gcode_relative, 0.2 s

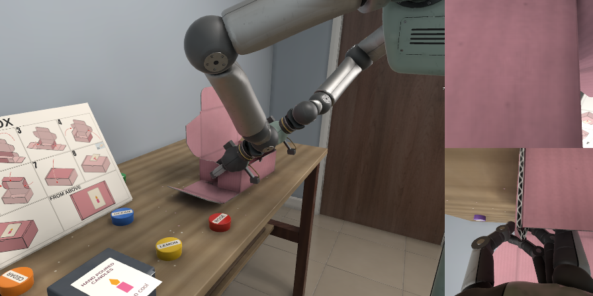R 547 -77 72, 76 7 -65, -18 98 -11, 8, tips 0 -14 144, 23 25 145, 0 11 147, -23 -16 137. L 551 137 33, 75 -2 -66, -6 99 -10, 0, tips 0 6 141, 23 -11 146, 0 -8 145, -23 -6 144. Base. Camera -56 865 423, 59 -75 -30, -78 -63 2

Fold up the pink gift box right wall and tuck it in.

T1 G91 G1 X0.4 Y0.2 Z6.5 A-1.1 B-0.2 C0.9 S0.0
T1 M100 (thumb) 0.0 13.8 -9.4
T1 M100 (index) 0.0 -8.2 -2.5
T1 M100 (middle) 0.0 -8.5 -4.3
T1 M100 (ring) 0.0 -6.8 -3.7
